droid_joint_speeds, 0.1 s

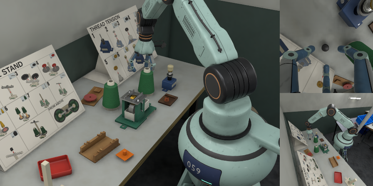R joints 113 55 80 11 48 -146, -256 -558 70, 1 -1 -100, 90 44 0, 70, tips 0 -43 147, 37 22 147, -38 22 147. Torso joints 277. Base. Camera 806 410 808, -63 -58 -52, -69 72 3

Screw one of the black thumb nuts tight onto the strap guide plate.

[0.02, 0.10, -0.05, 0.01, -0.05, -0.03, 0.54, 0.000, 0.046, 0.000, -0.030, -0.019, -0.001, 0.030, -0.019, -0.001, 0.000, 0.000, 0.000, 0.00]
